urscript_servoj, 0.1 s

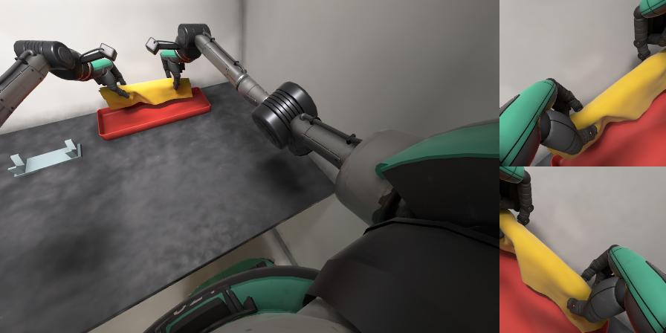R joints 73 5 -27 39 36 -53 -1, 767 -97 946, 14 18 -97, 96 23 18, 15, tips 18 24 125, 15 65 127, 6 43 70, -10 41 63, -22 40 57. L joints 82 8 -62 35 60 -44 11, 766 57 947, 14 -18 -97, -95 24 -18, 8, tips 21 -33 123, 15 -68 126, 7 -45 63, -10 -43 56, -22 -42 51. Torso joints 256. Base. Camera 117 -36 1298, 49 -31 -82, -47 -88 5
servoj([1.2657, 0.0831, -0.4737, 0.6776, 0.6250, -0.9291, -0.0103]) # right
rq_move(216) # right
set_thumb([0.018, 0.024, 0.125]) # right
set_index([0.015, 0.065, 0.127]) # right
set_middle([0.006, 0.043, 0.070]) # right
set_ring([-0.010, 0.041, 0.063]) # right
set_little([-0.022, 0.040, 0.057]) # right
servoj([1.4308, 0.1400, -1.0764, 0.6163, 1.0520, -0.7734, 0.1950]) # left
rq_move(233) # left
set_thumb([0.021, -0.033, 0.123]) # left
set_index([0.015, -0.068, 0.126]) # left
set_middle([0.007, -0.045, 0.063]) # left
set_ring([-0.010, -0.043, 0.056]) # left
set_little([-0.022, -0.042, 0.051]) # left
set_torso([0.256])
set_base([0.000, 0.000, 0.0000])

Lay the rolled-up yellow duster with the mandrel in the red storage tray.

servoj([1.2603, 0.0882, -0.4733, 0.6908, 0.6242, -0.9355, -0.0084]) # right
rq_move(255) # right
set_thumb([0.016, 0.036, 0.123]) # right
set_index([0.017, 0.052, 0.124]) # right
set_middle([0.006, 0.044, 0.072]) # right
set_ring([-0.010, 0.041, 0.064]) # right
set_little([-0.021, 0.040, 0.057]) # right
servoj([1.4295, 0.1494, -1.0773, 0.6313, 1.0477, -0.7775, 0.2046]) # left
rq_move(255) # left
set_thumb([0.021, -0.072, 0.102]) # left
set_index([0.024, -0.020, 0.100]) # left
set_ring([-0.010, -0.044, 0.055]) # left
set_little([-0.021, -0.041, 0.051]) # left
set_base([0.000, 0.000, 0.0006])
